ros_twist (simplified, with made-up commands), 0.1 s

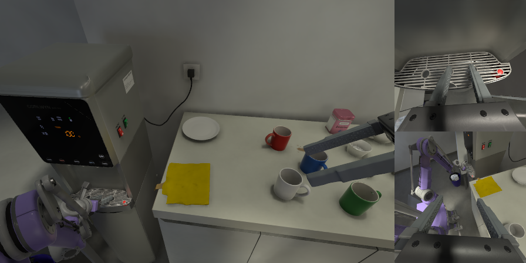R 267 -159 619, 10 75 -65, 92 -32 -23, 80. L 489 468 63, 70 -2 -71, 0 -100 3, 40. Camera 42 8 854, 77 7 -64, 9 -100 0

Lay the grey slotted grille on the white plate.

right_twist: {linear: {x: 0.000, y: 0.000, z: 0.000}, angular: {x: 0.00, y: 0.00, z: 0.00}}
right_gripper: {position: 0.080}
left_twist: {linear: {x: -0.001, y: -0.001, z: 0.023}, angular: {x: 0.00, y: 0.00, z: 0.00}}
left_gripper: {position: 0.036}
